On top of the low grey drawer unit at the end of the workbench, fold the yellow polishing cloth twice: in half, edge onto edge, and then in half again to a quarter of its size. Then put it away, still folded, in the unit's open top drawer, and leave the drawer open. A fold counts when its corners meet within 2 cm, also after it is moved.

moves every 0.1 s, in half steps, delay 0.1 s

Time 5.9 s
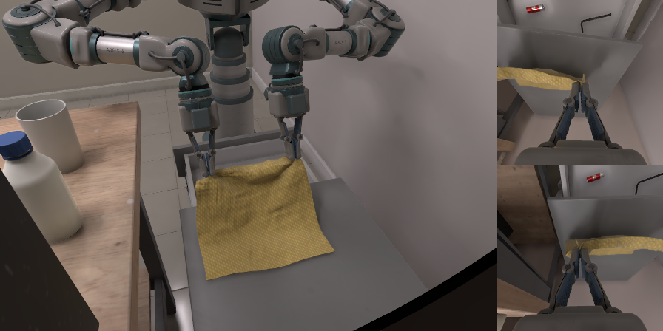C538 R476602379509594468596500528002e394540416 L520601391510594469594501533002e580556458

R512430576e508476493 L509430572500510498500e538472514
R509438582500502500500 L507438579500506500500e535472516
R504450585500502500500 L502450584500504500500e534456512
R498466584 L496466583e531442507
R498478567 L496478565e521454505
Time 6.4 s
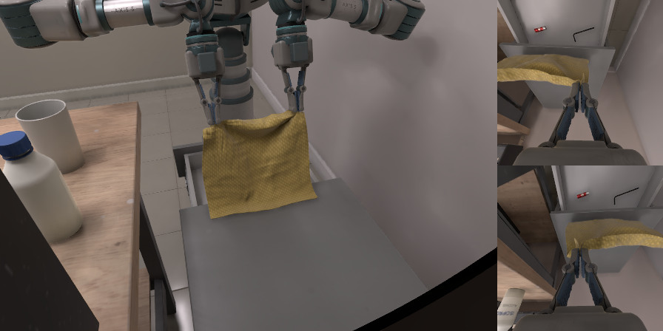C538 R479582401509594466597500525002e395534414 L523582412508594466597501525002e591548462

R498486549 L496486546e512470503
R498494526 L499494524e506484501
L500496508
hold
hold
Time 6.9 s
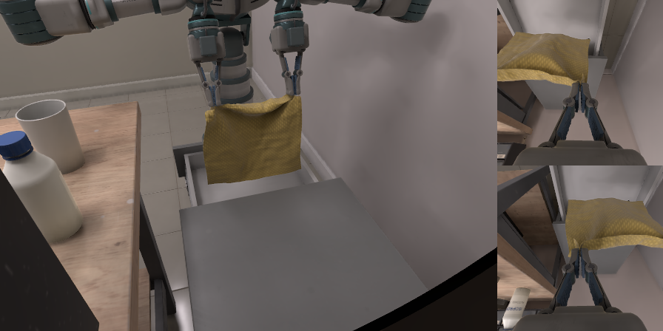C538 R478579412509594467597500525002e396533414 L522579423508594467597500525002e594540462

hold
R506506483 L505506485
R512516462 L510516461
R517522442 L517522440
R520522429 L520524429
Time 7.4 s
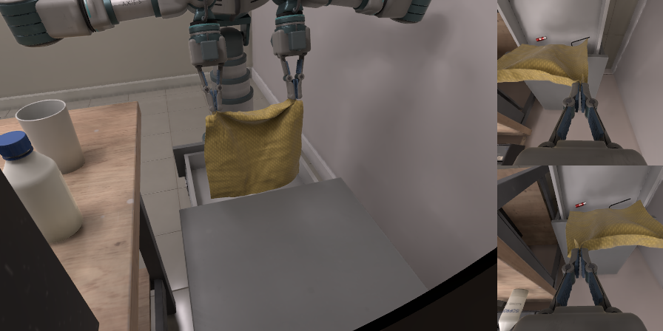C538 R480581408508594467597500525002e397534414 L523581418508594467597500525002e594541462

R521520423 L521520425
R521516423e520504494 L523516423498502500500
R521512421e524500493 L523514421
R521512421e528504492 L522512419
R521514421 L521512421
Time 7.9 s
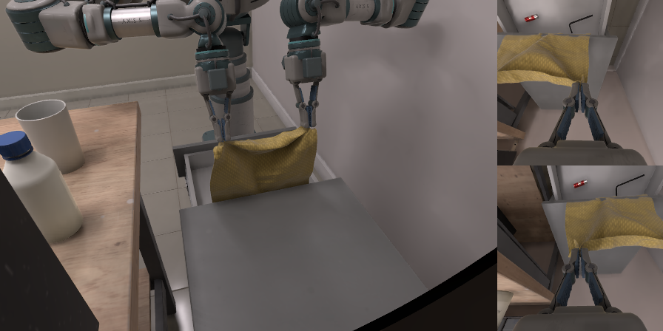C538 R485587388508594467597500525002e401536412 L528587399509594468597500524002e590542460

R521512423 L523514423
R521510425 L522512425498500502500e468498479
R520510429498500500500 L520510427e462496475
R519508431 L520508429e457498472
R520510429 L520512429e451500473
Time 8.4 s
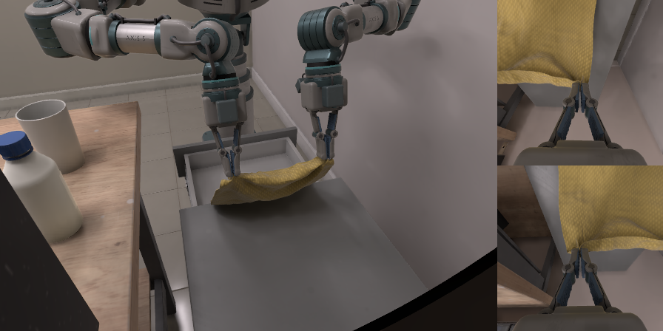C538 R491592364508594467597500525002e411537410 L534591375508594468597500524002e582542454

R522512429 L520512429
R520516435 L518516434
R514530456498500500500 L512532455
R507546479 L505548479
R501554506 L499554506
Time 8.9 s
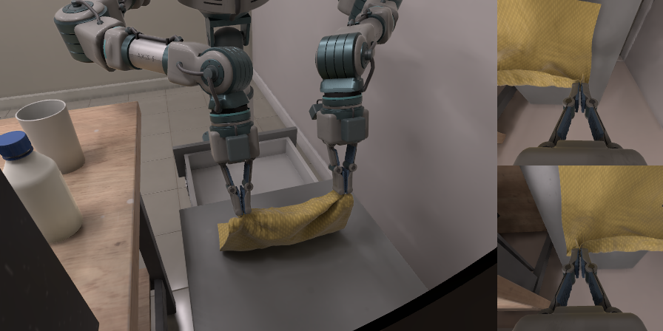C538 R495598346508594467597500525002e424540409 L539598357508594468597500524002e569542448

R495552523 L495552523
R493546531e491522504 L493548533
R493542533 L493542533
R493538533 L493538533e510520510
R490536535 L492536535
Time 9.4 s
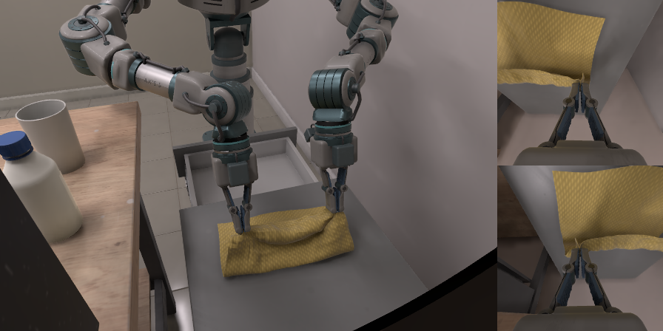C538 R494612351509594466597500525002e422547410 L538612361508594466597500524002e571551451

R490532537 L490532539
R491530539 L490532539
R490526537 L492526537
R493520531 L493518531
R496510520 L496510520
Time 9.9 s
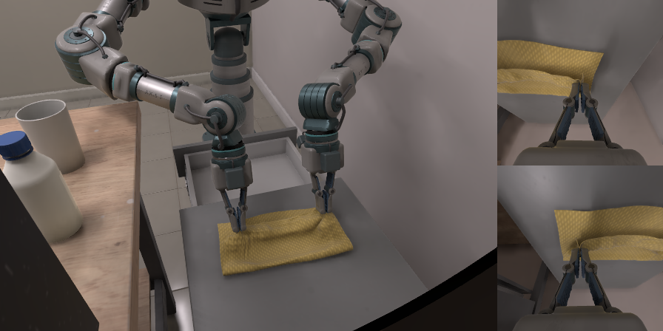C538 R492622360509594466597500525002e416552412 L535622371508594466597500524002e576556455

L498502508
hold
hold
R499500512500504500500 L500500508500502500500
R499506522500506500500 L501506515500504500500
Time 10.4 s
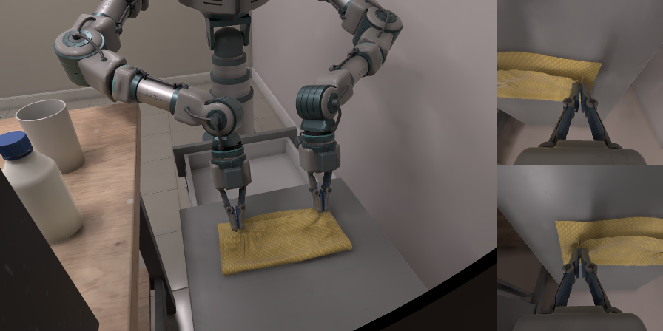C538 R491624363509594467597500524002e415553413 L535624373508594467597500524002e577557456

R499512524500506500500 L500510516500506500500
R497516522500506500500 L501514515500506500500
R498518518 L499516512
R499516514 L500516510
R498514508e508504500 L500516508
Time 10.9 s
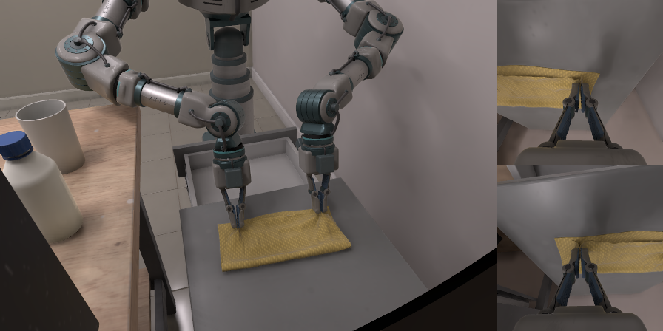C538 R491628368507594467598500520002e414556414 L535628377506594467598500520002e578559458

R499514506500500500510 L501514506500500500510
R495506503500500500508 L503506505500502500508
R491500502500500500514 L507498506500502500516
R488500499 L511500505500500500500
R488500499500500502519 L514498503500498500519
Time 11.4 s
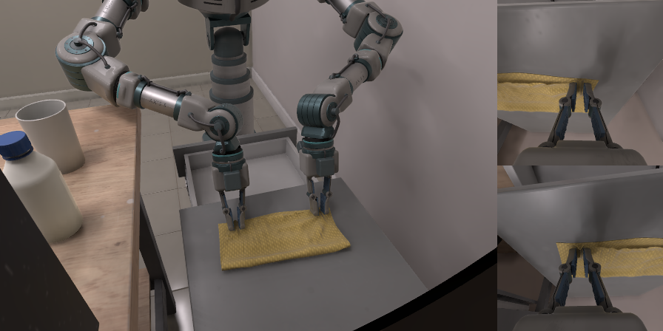C538 R489631369507594466598499520015e414556414 L535630378506594467598500519016e579561459

R488502499 L511500505
R488502499 L511500505
Le500494498
hold
L504500501500500498500
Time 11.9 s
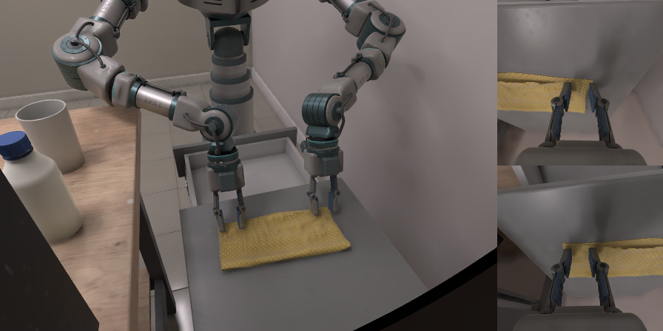C538 R487631368507594466598500520030e412556414 L538630378506594467598501520031e581560460

hold
R498498502 L502496502
R498480502 L502478502
R498460500 L504458501
R501452496500500500500 L520438500500498500500
R501460494502500500500 L543430501500496500500
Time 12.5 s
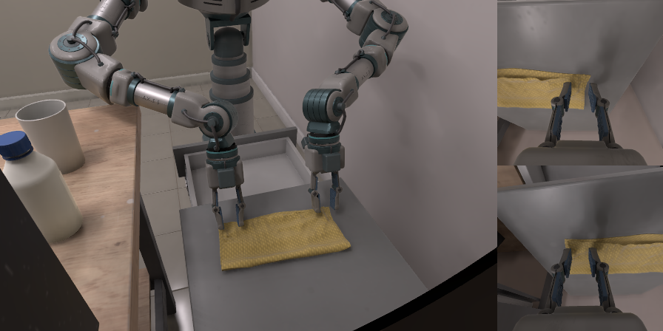C538 R487628368507594466598500520030e411554414 L538628378507594467598500520030e582558460

R502474492504500501500 L569436501502494500500
R503482488504500501500 L590446499502494500500e541468517
R502486490 L598454501502496500500e542470522
R501488494502500500500 L602458504502498502500e540474525
R500490498 L599464507502500502500
